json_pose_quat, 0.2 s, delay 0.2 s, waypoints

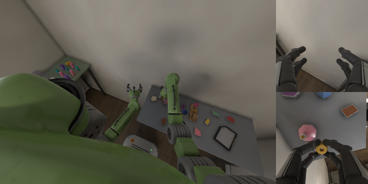R 511 -20 124, -1 0 -100, -96 27 1, 5, tips 19 -10 145, 18 10 145, -18 10 145, -18 -10 145. L 531 256 119, 85 41 -32, 43 -90 -2, 89, tips 18 52 146, 18 -52 147, -18 -52 147, -18 51 147. Base. Camera 95 28 822, 48 21 -85, 40 -92 0
{"right": {"position": [0.511, -0.020, 0.124], "rotation": [0.002, 0.606, -0.796, -0.003], "gripper": 0.005, "thumb": [0.019, -0.010, 0.145], "index": [0.018, 0.010, 0.145], "middle": [-0.018, 0.010, 0.145], "ring": [-0.018, -0.010, 0.145]}, "left": {"position": [0.531, 0.256, 0.119], "rotation": [0.134, -0.794, -0.173, -0.567], "gripper": 0.089, "thumb": [0.018, 0.052, 0.146], "index": [0.018, -0.052, 0.147], "middle": [-0.018, -0.052, 0.147], "ring": [-0.018, 0.051, 0.147]}, "base": [0.000, 0.000, 0.000]}

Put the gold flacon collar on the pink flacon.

{"right": {"position": [0.533, -0.037, 0.133], "rotation": [0.003, 0.775, -0.632, -0.003], "gripper": 0.000, "thumb": [0.019, -0.002, 0.142], "index": [0.018, -0.002, 0.140], "middle": [-0.018, -0.003, 0.139], "ring": [-0.018, 0.002, 0.140]}, "left": {"position": [0.519, 0.199, 0.116], "rotation": [0.097, -0.807, -0.131, -0.567], "index": [0.018, -0.053, 0.147], "middle": [-0.018, -0.053, 0.147], "ring": [-0.018, 0.052, 0.147]}}
